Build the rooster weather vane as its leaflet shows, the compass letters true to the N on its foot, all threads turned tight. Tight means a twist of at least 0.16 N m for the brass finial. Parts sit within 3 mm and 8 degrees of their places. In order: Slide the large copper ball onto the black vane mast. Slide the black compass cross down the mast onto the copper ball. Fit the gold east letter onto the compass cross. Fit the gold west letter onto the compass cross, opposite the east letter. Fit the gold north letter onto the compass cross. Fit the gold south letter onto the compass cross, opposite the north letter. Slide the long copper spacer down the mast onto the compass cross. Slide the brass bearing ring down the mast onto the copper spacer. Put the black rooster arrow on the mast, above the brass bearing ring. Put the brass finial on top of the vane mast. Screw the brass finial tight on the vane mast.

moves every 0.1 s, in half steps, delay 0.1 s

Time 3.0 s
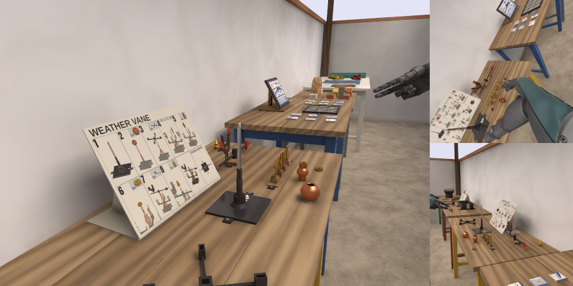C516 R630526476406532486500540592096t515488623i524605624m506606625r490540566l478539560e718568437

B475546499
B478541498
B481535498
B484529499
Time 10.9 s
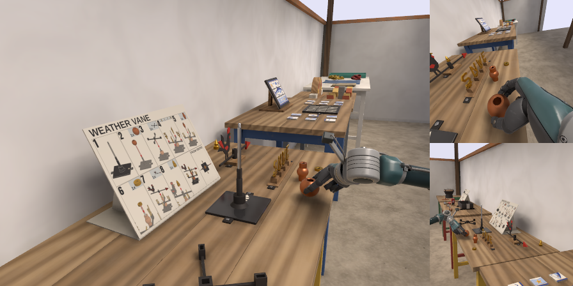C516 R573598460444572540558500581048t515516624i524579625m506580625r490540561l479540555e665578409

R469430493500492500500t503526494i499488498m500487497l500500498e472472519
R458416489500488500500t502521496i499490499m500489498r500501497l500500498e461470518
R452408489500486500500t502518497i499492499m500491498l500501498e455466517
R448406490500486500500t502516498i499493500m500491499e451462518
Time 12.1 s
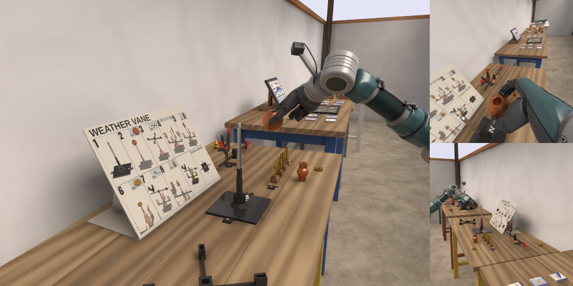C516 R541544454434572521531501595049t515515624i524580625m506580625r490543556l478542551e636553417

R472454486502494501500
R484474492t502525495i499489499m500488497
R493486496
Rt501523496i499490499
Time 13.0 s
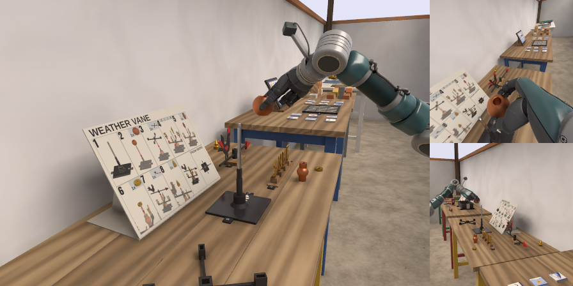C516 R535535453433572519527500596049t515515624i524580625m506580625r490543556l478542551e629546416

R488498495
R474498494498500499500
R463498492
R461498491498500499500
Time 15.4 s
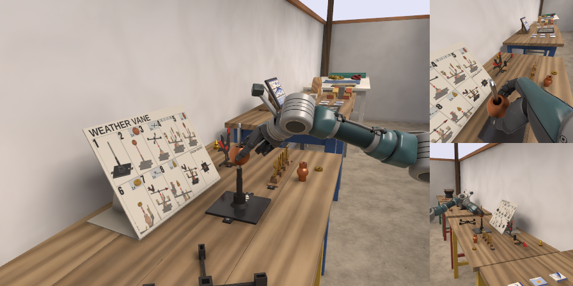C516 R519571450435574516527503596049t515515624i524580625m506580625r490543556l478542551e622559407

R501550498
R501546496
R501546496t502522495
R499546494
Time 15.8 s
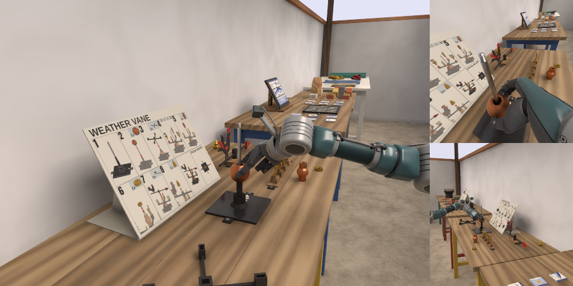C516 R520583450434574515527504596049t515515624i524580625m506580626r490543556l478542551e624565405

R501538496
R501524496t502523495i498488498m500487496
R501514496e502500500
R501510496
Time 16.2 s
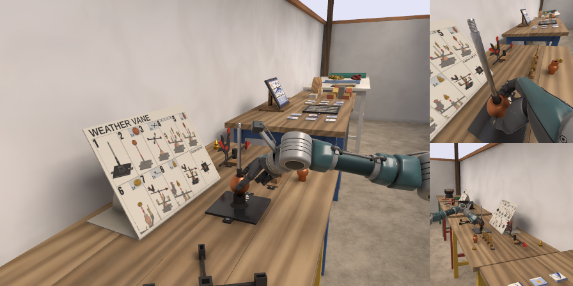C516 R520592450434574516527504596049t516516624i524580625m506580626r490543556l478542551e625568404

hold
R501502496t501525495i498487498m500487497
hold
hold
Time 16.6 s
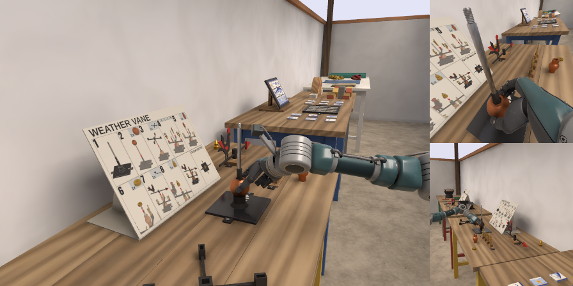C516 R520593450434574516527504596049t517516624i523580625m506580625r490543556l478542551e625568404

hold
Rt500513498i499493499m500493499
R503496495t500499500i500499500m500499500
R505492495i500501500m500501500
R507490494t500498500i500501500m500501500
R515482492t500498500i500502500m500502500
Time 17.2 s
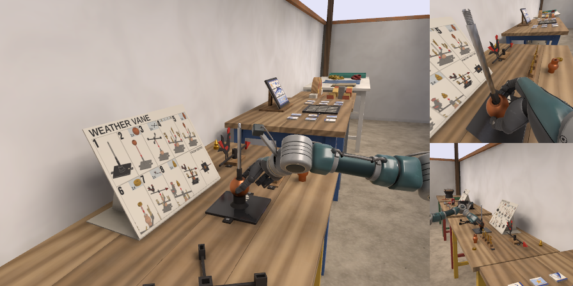C516 R521593450434574516527504596052t517514624i524582625m506581625r490543556l478542551e626568404

R522474490t500497500i500503500m500503500
R531466491t499491500i500508500m500508500r500498504l500499503
R535462492t499488500i500511500m500512500r500499503
R531466491i500508500m501508500r500498507l501498506
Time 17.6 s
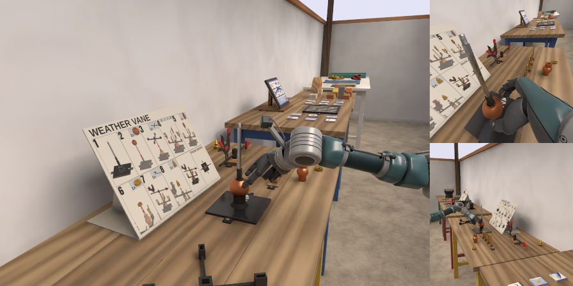C516 R526587448434574516527504596063t516509624i524587625m506587625r490542558l478541552e629569406

R522476490i500503500r500500504
R511488493r500500504l500500503
Rr500500502l500500502
Rr500500502l500500502
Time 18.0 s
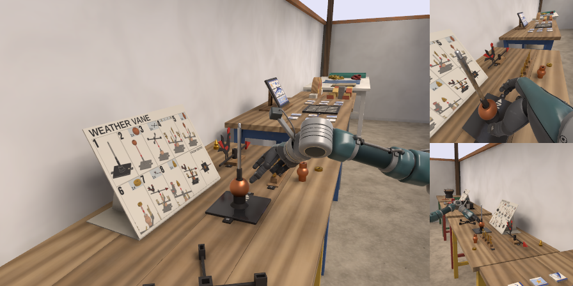C516 R530583447434574516527504596077t515501624i524593625m507593625r490541563l478540557e633569408

R500498498
Rr500500501
Rt500499500i499502500m499494499
Rt499495500i496507500m498477492
Rt500490499i494510499m499456470r500499501
Rt500489499i493510498m500459455
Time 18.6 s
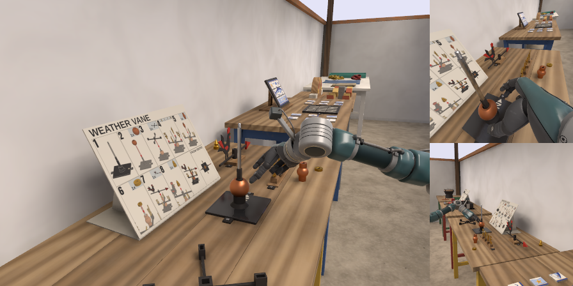C516 R530582447434574516527504596075t515498624i521597625m505578621r490541565l478540559e633568408

Rt500492499m502475462
hold
Rm500498493
Rm500500495
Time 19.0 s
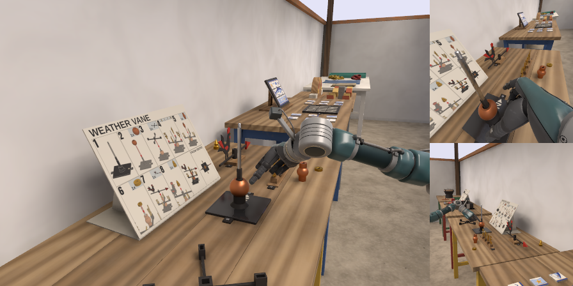C516 R530582447434574516527504596071t515488623i516605624m506543579r490540566l478540559e633568408

hold
R500498492t500504501i499489502
R497498480500498500500t500509501i499484502
R493500461500496500500t500511501i500483501e495502497
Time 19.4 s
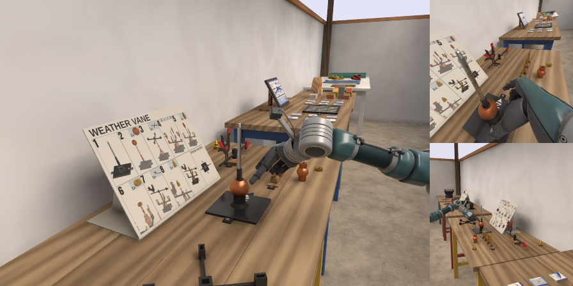C516 R530582446434574515527504596066t515490624i515600625m506544574r490540566l478540559e633569408

R488500441502494500500t500513500i500488500e490504494
R484498424502492500500t500512500i500489500e485508487
R480500408502490500500t500512500i500489500e481512480
R476500401502486500500t500513500i500495500e478514477
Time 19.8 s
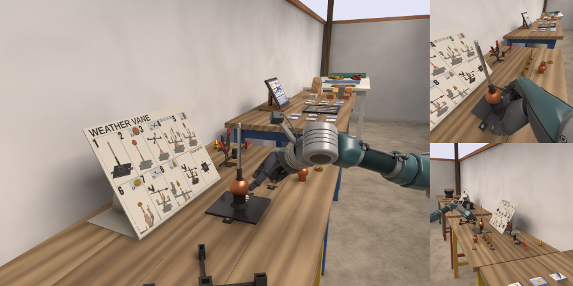C516 R526582433434574513522503597042t515505624i515582625m506544574r490540566l478540559e631570406

R476502401501484498500t500506500e476512477
R476504399500484498500t500507500i501492499m500500499e476512477
R476506399500484498500t500499500i500499500m500499500e475512473
R476508399501482498500t500503500i500499500m500499500e473510472
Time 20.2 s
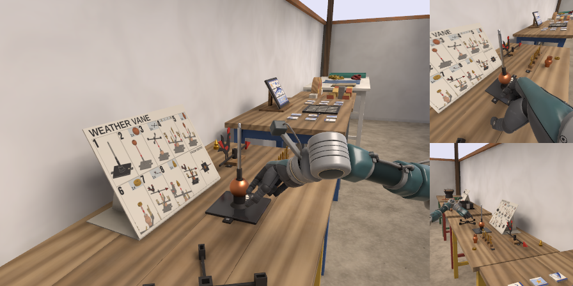C516 R521583411434574505511503599029t515515624i515575625m506544574r490540566l478540559e626573401

R476512401502482500500t501511499i501490499m500500499r500500499e475510471
R474516401502482500500t500501500i500501500m500501500r500500501e474512469
R472518402502484500500t499500500i500502500e471510464
R471518406502486500500t499496501m500500501r500500501e468508462
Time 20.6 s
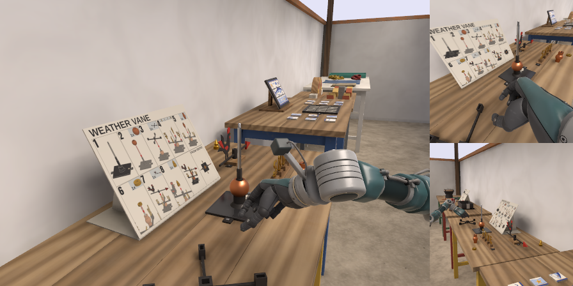C516 R515586390434575498498501600022t515520624i516572625m506544574r490540566l478540559e621575395

R473516416502488500500t500499500
R479514431501490498500
R486510450500494500500
R491506469500496500500
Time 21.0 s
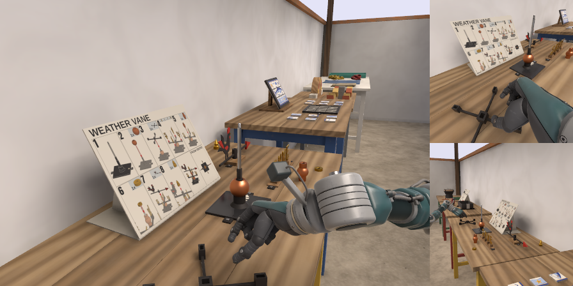C516 R510590373435576493490500599027t515518624i515576625m506543574r490540566l478540559e614577387

R496502484
hold
hold
hold
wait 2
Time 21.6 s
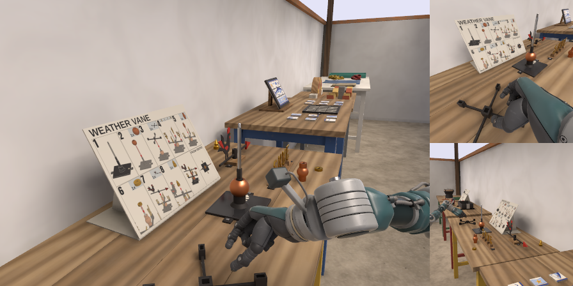C516 R509590370435576492489500599027t515518624i515576625m506543574r490540566l478540559e613577384

hold
R500500500
hold
R502500500
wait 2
R493508498e495492503
R485520497e491486504
R476530495e484482502
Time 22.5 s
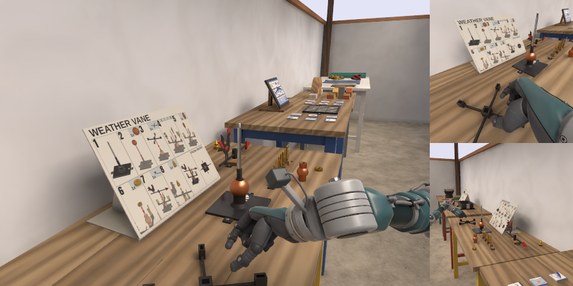C516 R508591370435576492489500599027t515518624i515576625m506543574r490540566l478540559e613577385

R469538493498500499500e479478497
R468536493e476476495
R472534494e476476495
R479528497e481480496
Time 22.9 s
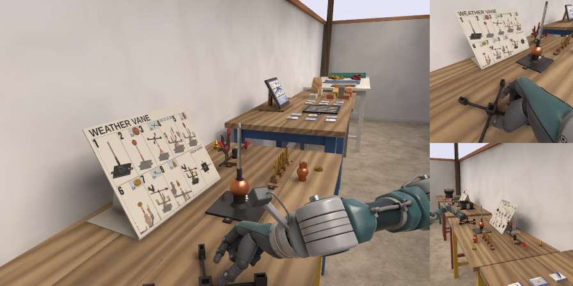C516 R502599369436576492489502599027t515518624i515576625m506543574r490540566l478540559e609572385

R483520498e484486494
R487514497e486488495
R491512498e489488497
R496506499
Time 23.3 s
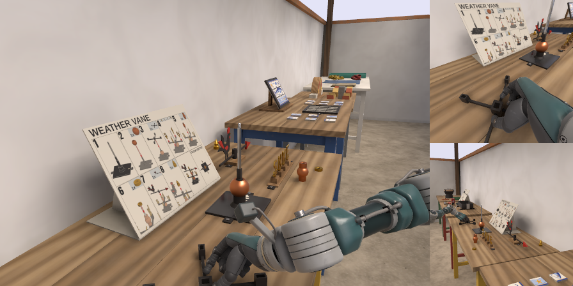C516 R498604369436576492489502599027t515518624i515576625m506543574r490540566l478540559e605569384

R500500498502500500500
hold
hold
hold
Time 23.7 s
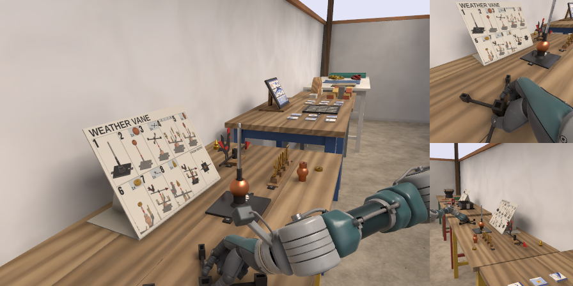C516 R497605369436576492489501599027t516518624i515576625m506543574r490540566l478540559e605568383

Rt499506500i500495500
Rt499511500i499490500
Rt499512500i500489500
Rt499511500i500489500
Rt500503499i501496499r500500499
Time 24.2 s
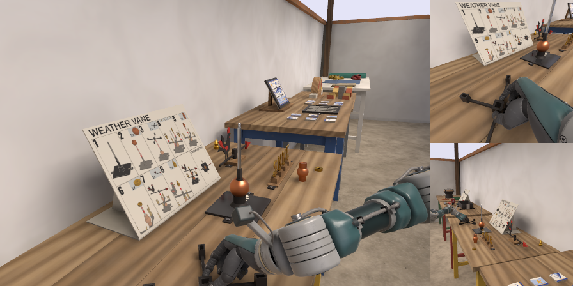C516 R497605369436576492489501599012t516527624i515567625m506543574r490540566l478540559e605568383

Rt500513496i502486496m500500498r500500498l501500499
Rt502524490i504476490m500500497r500500497l501500497
Rt501518494i503483494r500500497
R502492500t500516495i502485495m500500497r500500497e495490505
R502478500m500500497r500500497l500500498e491474514
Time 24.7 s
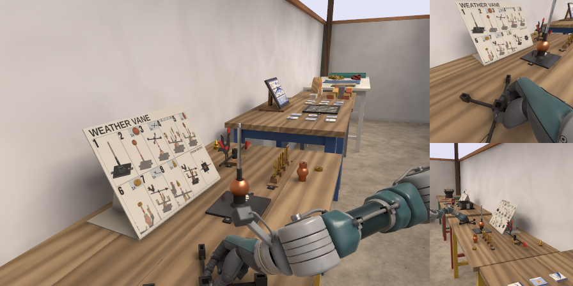C516 R497605369436576492489501599009t516530624i515564625m506543572r490540564l479540557e605568383

R500462500t501518495i502483495m500500497r500500497l500500498e488462519
R502456500t503521493i503479493m500500497r500500497l500500498e486454520
R506454509500502500500t504525491i504476491m500500497r500500497l500501498e493458522
R512454526500506500500t504528489i505472488m500500497l500501498e499454529
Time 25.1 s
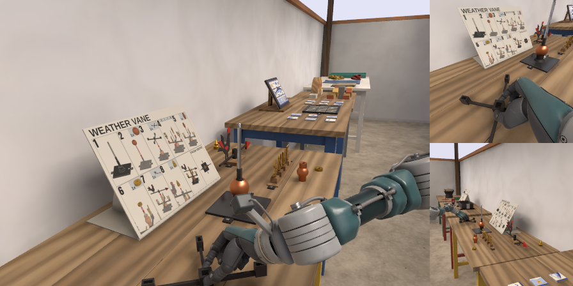C516 R497599369436576492489501599009t514530624i515565625m506544568r490540560l479540554e603561387

R521450544500510500500t505531487i506469486m500500497r500501498l500501498e505452538
R527438559500512500500t506534484i507466483m500500497r500501498l500501498e514458542
R531430571500516500500m500501498e521462542
R535428576500518500500m500501498r499501499
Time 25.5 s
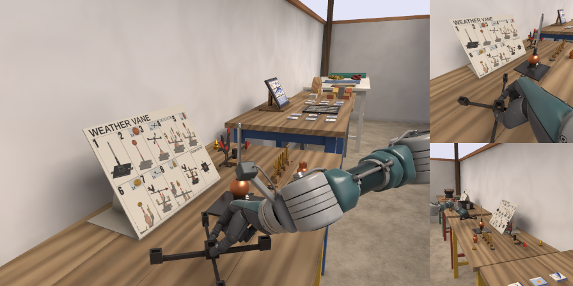C516 R500588378435576496496501600008t514530624i516564625m506544564r490541558l478541552e604552395

R535430578500518500500
R535430578500520500500
R537430577502520500500r500502499e522464532
R537432577502520500500e524460531
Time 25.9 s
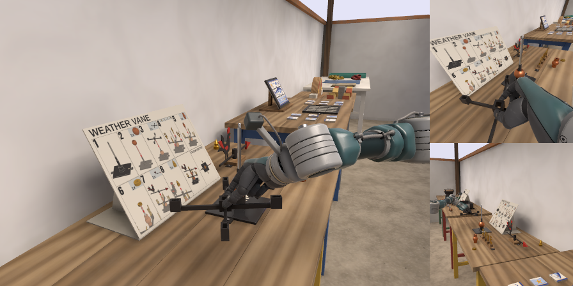C516 R508573396435576505510501600008t515531624i515564625m506545563r490541557l478542551e610545403

R538434579500520500500e525464529
R540436581500520500500e527472526
R541440583502520500500e526470524
R539440583502520500500e526466523
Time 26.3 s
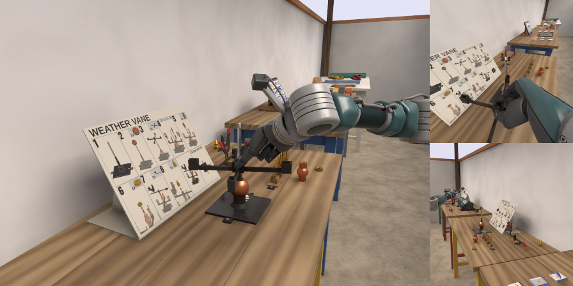C516 R516559414437576515524501597008t515531624i515564625m506545563r490543556l478542551e616537410

R537440584500518500500e526468521
R535442584500516500500e525468519
R532444581502514500500
R530446573502512501500
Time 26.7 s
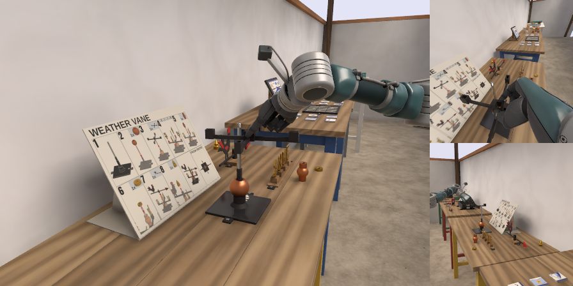C516 R524547434440577523537501593008t515531624i515564625m506545563r490543556l478542551e622530415

R524456558500508502500
R519468543500506500500
R510480522
R503490505502502500500
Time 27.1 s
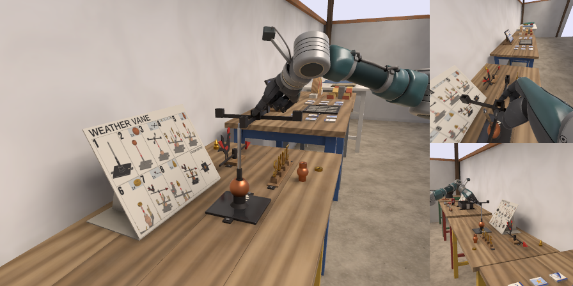C516 R530538448441576527543501590008t516531624i515564625m506545563r490543556l478542551e625526417

hold
hold
hold
hold
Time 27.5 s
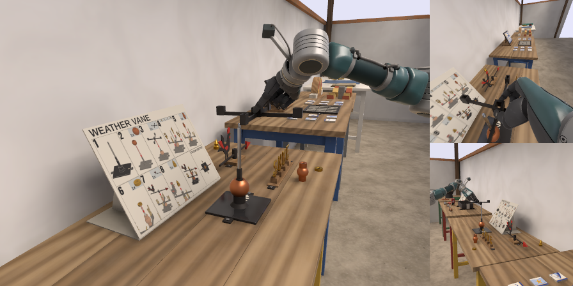C516 R530537449442576528544500590008t516531624i515564625m506545563r490543556l478542551e625525417

R501496498
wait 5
R501498494
hold
hold
hold
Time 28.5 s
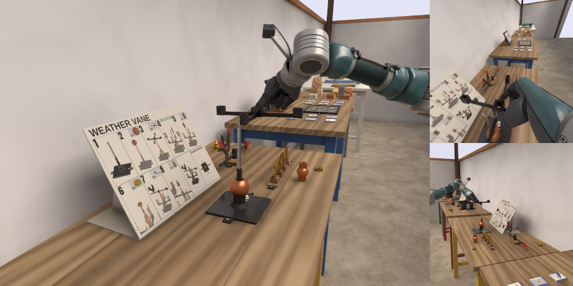C516 R530537449442576528544500590008t516531624i515564625m506545563r490543556l478542551e625525417

R487496497
R473496498500500502500
R463498499
R463500499502502501500
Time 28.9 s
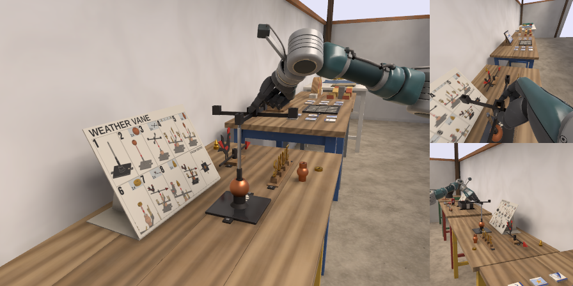C516 R526537449441576528544501590008t516531624i515564625m506545563r490543556l478542551e623525416

R463504499503502503500
R467510500e471496480
R481514498
R493516498
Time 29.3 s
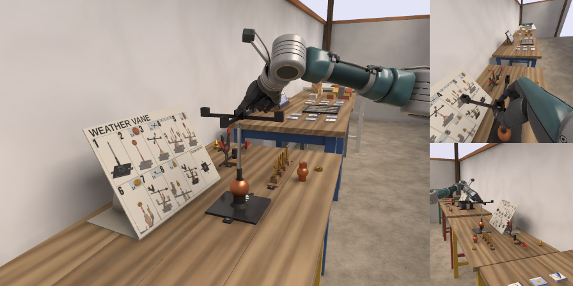C516 R518539450441575529545500590008t516531624i515564625m506545563r490543556l478542551e616524411

R499518496
R499514496
R501512496
R501514496
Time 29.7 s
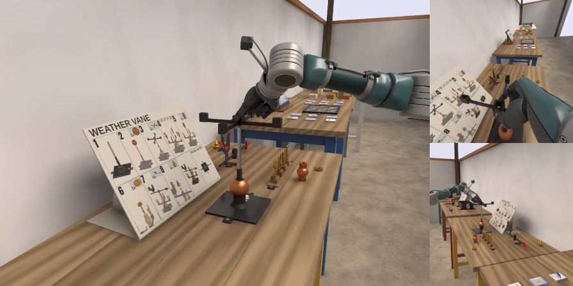C516 R518543450441575529545500590008t516531624i515564625m506545563r490543556l478542551e615526411

R501524496
R501536496
R501552496
R501564496e504530501
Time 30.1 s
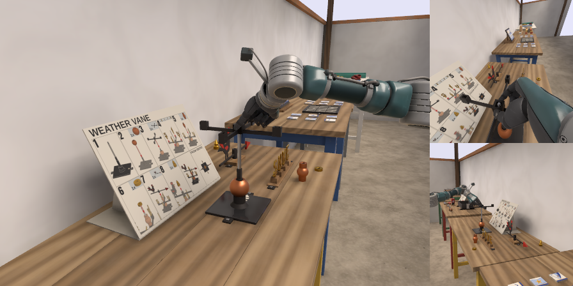C516 R518550450441575530545500589008t516531623i515564625m506545563r490543556l478542551e616529411

R501572496t506533485
R501572496
R499566494
R499558494
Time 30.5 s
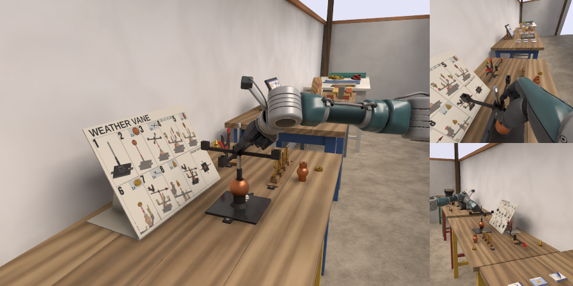C516 R519566450441575530545500589008t517531624i515564625m506545563r490543556l478542551e617537411

R499540494
R501526494
R499516494500500502500
R499516494e498502499
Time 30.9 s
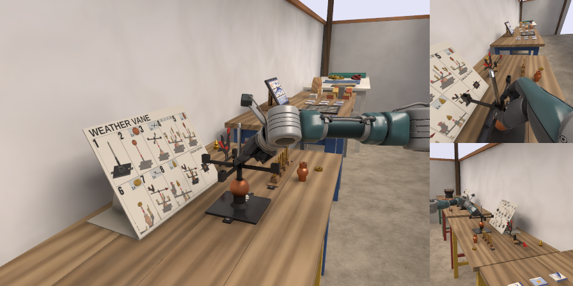C516 R519574450441575530545500589008t517531624i515564625m506545563r490543556l478542551e618542410

R499518494
R499526494
R496528493
R498516492
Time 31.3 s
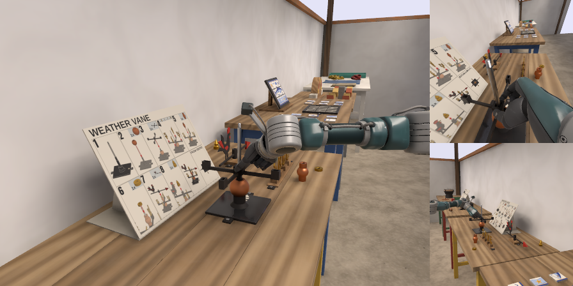C516 R519579450441575530545500589008t516531624i515564625m506545563r490543556l478542551e618544410

R498512492
R496510493
hold
hold
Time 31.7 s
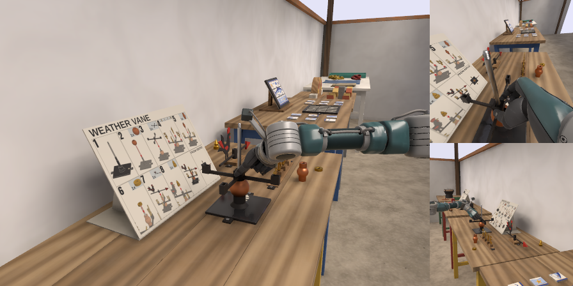C516 R519582450441574531545500589008t516531624i515564625m506545563r490543556l478542551e618546410

hold
Rt504532486
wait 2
R498500492t502517495i503481494
R502496491t501500500i500499500
R509488487t500499500i500501500
R517478484t500498500i500501500
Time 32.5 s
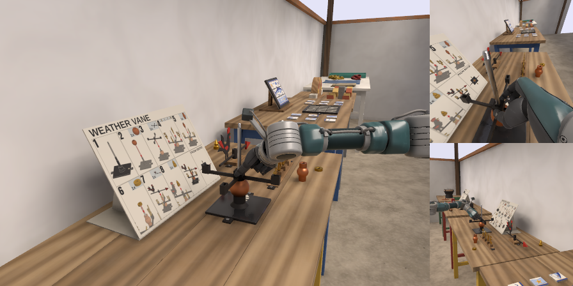C516 R519582449441574530545500589010t516530624i515567626m506545563r490543556l478542551e618546410

R526466481t500497500i501500499
R530462480t500496500i501499499
R528472487500498498500t500490500i500507500m500499504r500498504l500499501
R521482493497494497500t499492500i499506500m500498507r500499503l501498505
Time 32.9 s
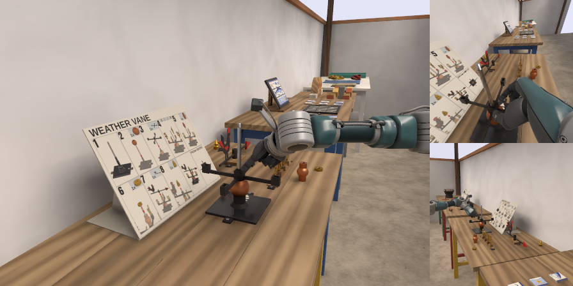C516 R524575446440574530545500589014t516527624i515568625m506545563r490543556l478542551e623545413

R524488496496486493500i500505500m500499509r500498507l500499504
R530492497498480490500l500499503e543488525
R536494495497474488500m500501505r500500504l500500502
R538494495497470486500t500499501r500500502
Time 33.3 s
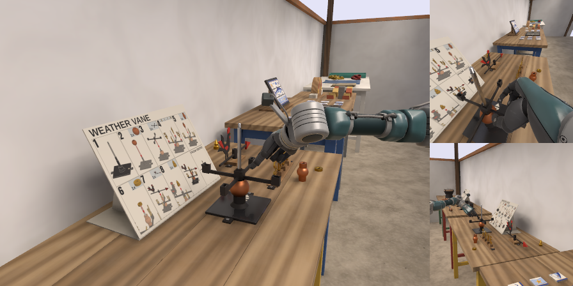C516 R530573445441578521534500594023t515520624i515574625m506543572r490541563l478540555e630543417

R536496497496468484500r500500502l501500502
R534498498496466484500
R533498498499466486500r500500502l500500502
R530498497499468486500r500499501l500500502
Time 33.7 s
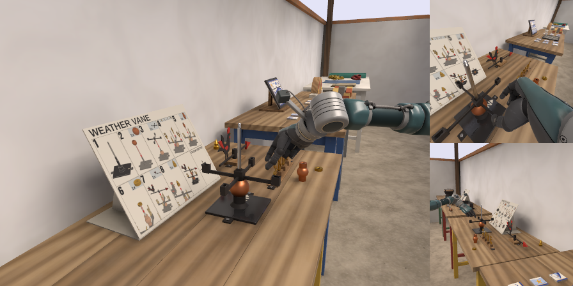C516 R538572444447584505510500600024t515519625i515574625m506544574r490541565l479540557e642541423

R530500497500468484500e542482512
R528500497500468484500
R528498497501468485500
R528498497503466485500
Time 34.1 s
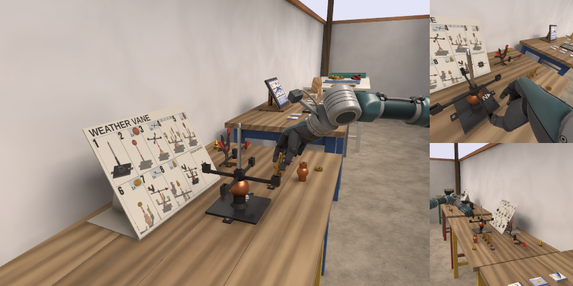C516 R545572444456590493485500599024t515519625i515574625m506544574r490540566l478540559e651538425

R528500497504466485500
R526502496505468486500
R526502496505468486500
R526502496507468486500
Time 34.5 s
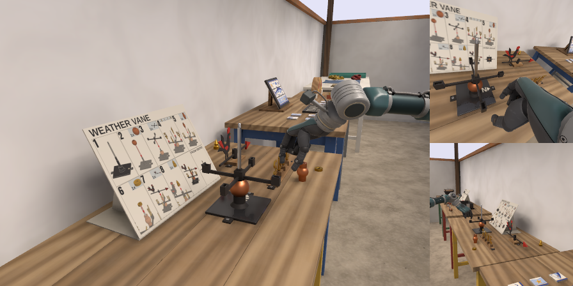C516 R551573443468594487461500592024t515519625i515574625m506544574r490540566l478540559e658536426

R528504495507468486500
R528506495507466486500
R528506497507466488500
R528506497510468489500e527488502
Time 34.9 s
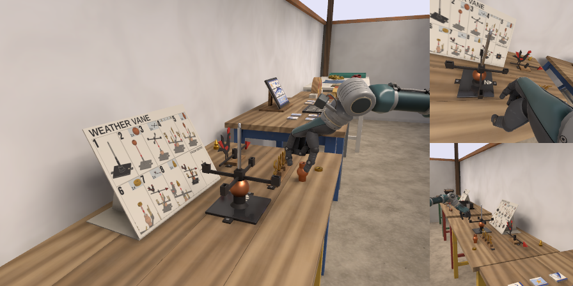C516 R557574443481597486439500580024t515519625i515574625m506544574r490540566l478540559e664534427

R531506499510468489500e525492500
R530506497510466489500e529496499
R534508496510466489500
R536506497512468491500
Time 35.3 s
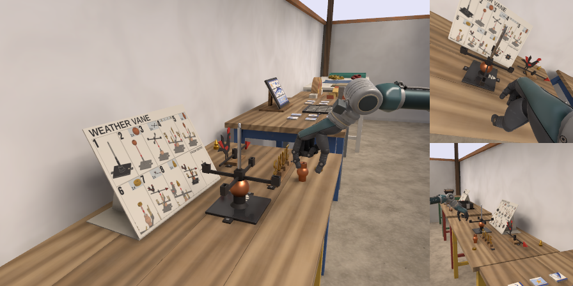C516 R564576443492599490422500562024t515519625i515574625m506544574r490540566l478540559e669533427

R536504497511472493500
R534506496509474494500
R528504497507480496500
R520502497505488497500
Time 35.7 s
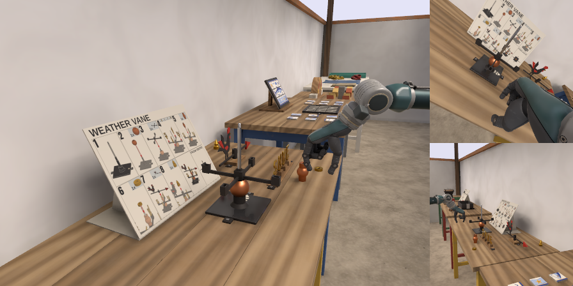C516 R572577443498600496410500545024t515519625i515574625m506544574r490540566l478540559e676532427

R512500497503494497500
R503500497
hold
hold
hold
